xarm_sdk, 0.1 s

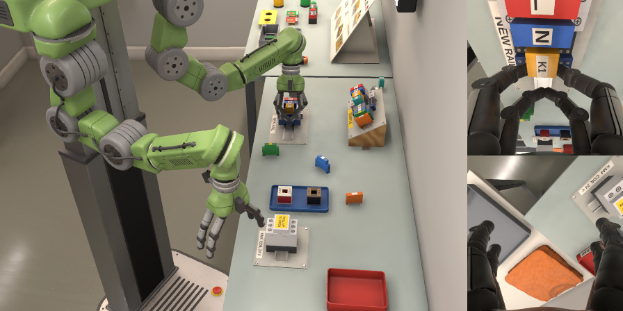R 486 -206 193, 0 0 -100, 35 94 0, 126, tips 18 -74 147, 18 74 147, -18 74 147, -18 -74 147. L 288 458 55, 11 -26 -96, 91 41 -1, 27, tips 18 19 146, 18 -24 146, -18 -4 146, -18 5 146. Base. Camera 1037 -947 1142, -46 64 -62, 84 53 -7
right.set_servo_cartesian([486.2, -205.5, 192.7, -180.0, 0.0, 159.8])
right.set_gripper_position(850)
right.move_thumb(18.4, -73.9, 146.7)
right.move_index(18.4, 73.7, 146.7)
right.move_middle(-18.4, 73.7, 146.7)
right.move_ring(-18.4, -73.7, 146.7)
left.set_servo_cartesian([287.6, 458.0, 54.6, -179.7, 16.6, 114.4])
left.set_gripper_position(182)
left.move_thumb(18.2, 19.1, 145.7)
left.move_index(18.4, -24.0, 146.0)
left.move_middle(-18.4, -4.5, 146.3)
left.move_ring(-18.4, 4.6, 146.2)
base.move(0.0, 0.0, 0.0)

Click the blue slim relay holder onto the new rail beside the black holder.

right.set_servo_cartesian([486.2, -205.7, 192.7, -180.0, 0.1, 159.8])
right.move_ring(-18.4, -73.6, 146.7)
left.set_servo_cartesian([286.4, 457.5, 45.9, -179.5, 16.2, 114.5])
left.set_gripper_position(83)
left.move_thumb(18.3, -9.4, 130.6)
left.move_index(18.4, 18.2, 122.5)
left.move_middle(-18.4, 36.7, 114.4)
left.move_ring(-18.4, -35.5, 114.7)
base.move(-0.1, 0.0, 0.0)
